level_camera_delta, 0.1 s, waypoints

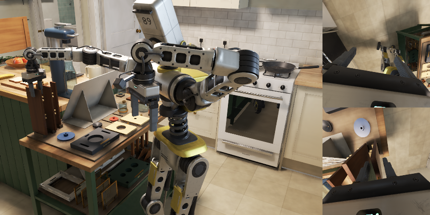R -644 533 1453, 0 100 0, -50 0 -86, 38. L -49 379 814, 0 100 0, -50 0 86, 110. Base. Camera 804, 0 38 92, 100 -1 0

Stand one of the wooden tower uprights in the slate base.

R500495500500501499462 L501500500 B500500500
